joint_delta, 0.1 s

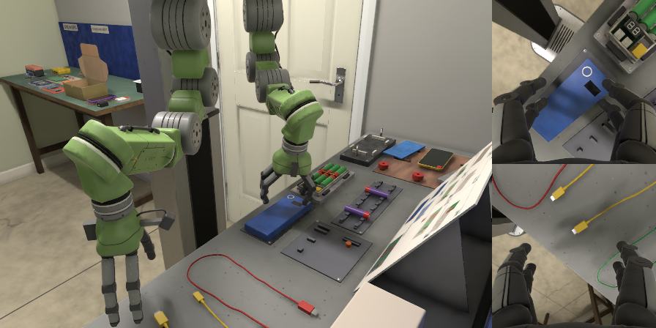R joints 71 -20 75 58 62 -148 45, 220 -570 82, 3 2 -100, 58 -82 0, 126, tips 18 -74 147, 18 74 147, -18 74 147, -18 -74 147. L joints -52 -4 73 31 65 -148 -35, 318 -139 56, -19 13 -97, 85 52 -9, 85, tips 18 50 147, 18 -50 147, -18 -51 147, -18 50 147. Torso joints 730. Base. Camera 638 -876 537, -46 77 -44, 87 50 -3

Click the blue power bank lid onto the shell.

L480520473514480495423501t500500500i500500500m500500500r500500500 B500500500
